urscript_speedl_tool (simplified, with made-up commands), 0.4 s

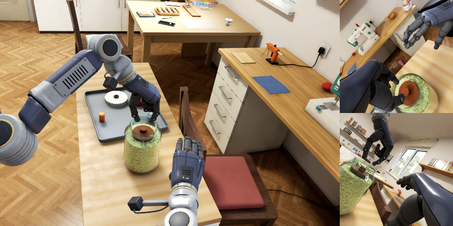R 94 558 497, 8 68 73, 7 -73 68, 96, tips 15 -12 123, 21 106 124, 4 106 125, -13 107 122, -28 104 102. L -13 512 615, 0 100 0, -100 0 -4, 13, tips 15 -27 124, 15 -66 125, 7 -43 72, -10 -41 64, -22 -39 57. Base. Camera 1581, 8 62 78, 99 -12 0

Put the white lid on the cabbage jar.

right: speedl(in_tool([0.000, 0.000, 0.000, 0.00, 0.00, 0.00]), a=5)
right: rq_move(0)
right: set_thumb([0.000, 0.000, 0.000])
right: set_index([0.000, 0.000, 0.000])
right: set_middle([0.000, 0.000, 0.000])
right: set_ring([0.000, 0.000, 0.000])
right: set_little([0.000, 0.000, 0.000])
left: speedl(in_tool([-0.002, 0.000, -0.007, 0.00, 0.00, 0.00]), a=5)
left: rq_move(221)
left: set_thumb([0.000, 0.000, 0.000])
left: set_index([0.000, -0.003, 0.000])
left: set_middle([0.000, 0.000, 0.003])
left: set_ring([0.000, 0.002, 0.004])
left: set_little([0.002, 0.000, 0.004])
set_base([0.000, 0.000, 0.000])
